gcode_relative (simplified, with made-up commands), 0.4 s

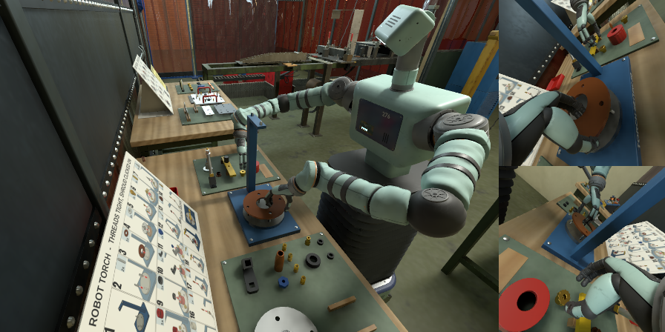R 518 -263 66, 0 0 -100, 33 94 0, 37, tips 13 14 104, 20 64 105, 5 64 105. L 484 40 66, 2 0 -100, -72 70 -2, 40, tips 12 -13 104, 20 -66 105, 5 -66 105. Base. Camera 781 569 624, -28 -79 -55, -95 32 1

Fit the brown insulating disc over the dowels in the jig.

T1 G91 G1 X0.0 Y0.0 Z0.0 A0.0 B0.0 C0.0 S36.9
T2 G91 G1 X-0.4 Y-0.3 Z-6.8 A0.0 B0.0 C0.0 S25.3
